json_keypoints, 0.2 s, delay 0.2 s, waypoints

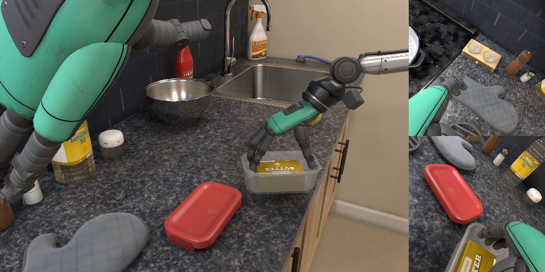R 432 -383 61, -1 4 -100, 88 48 1, 96, tips 16 -15 122, 22 109 123, 4 107 125, -12 107 122, -29 116 93. L 463 35 345, 26 -71 -66, -64 -64 43, 96, tips 15 36 106, 21 -130 107, 4 -130 108, -13 -131 104, -31 -124 84. Camera 278 208 429, 45 -77 -45, -87 -49 -3
{"right": {"points": [433.0, -387.4, 181.1, 380.6, -410.6, 60.8, 482.6, -355.4, 61.6], "thumb": [16.0, -14.7, 122.0], "index": [22.2, 109.4, 122.8], "middle": [3.9, 107.3, 124.8], "ring": [-12.0, 107.4, 121.5], "little": [-29.3, 116.0, 93.4]}, "left": {"points": [431.1, 119.4, 423.7, 425.7, -2.4, 369.9, 499.6, 71.6, 319.8], "thumb": [14.9, 36.5, 106.5], "index": [21.1, -130.0, 106.9], "middle": [3.8, -130.3, 108.1], "ring": [-12.7, -130.8, 104.4], "little": [-30.6, -124.2, 84.4]}}

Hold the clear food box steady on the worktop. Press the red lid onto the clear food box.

{"right": {"points": [421.4, -406.6, 214.2, 371.4, -400.8, 90.8, 482.7, -370.2, 101.6], "thumb": [15.0, -12.7, 123.0], "index": [21.2, 106.4, 123.8], "middle": [3.9, 106.3, 124.8], "ring": [-12.5, 106.4, 121.7], "little": [-27.7, 108.6, 99.5]}, "left": {"points": [430.4, 119.1, 423.9, 424.9, -2.7, 370.2, 498.9, 71.2, 320.1], "thumb": [14.8, 36.0, 105.9], "index": [21.1, -130.1, 106.9], "middle": [3.9, -130.0, 108.1], "ring": [-12.6, -130.9, 104.4], "little": [-31.0, -125.3, 82.9]}}
